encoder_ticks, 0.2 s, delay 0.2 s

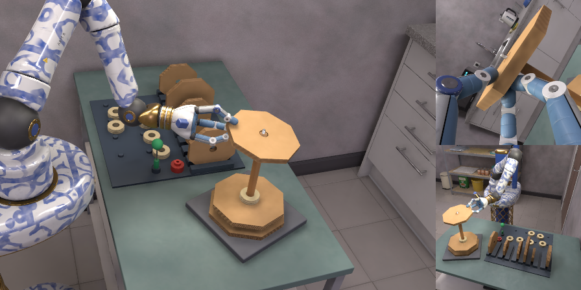R joints -52 47 -38 138 -129 67 12, 562 -48 300, 86 -51 0, -3 -4 -100, 12, tips 0 -22 148, 5 7 145, -10 6 144. Torso joints 580. Base. Camera 43 -947 1091, 37 68 -63, 91 -39 11
1461,2584,1611,3614,581,2809,2187,12,0,-22,148,5,7,145,-10,6,144,580,0,0,2048

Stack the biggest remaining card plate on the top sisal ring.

1480,2611,1633,3603,577,2798,2206,38,0,-34,147,24,15,146,-23,14,146,580,0,0,2048
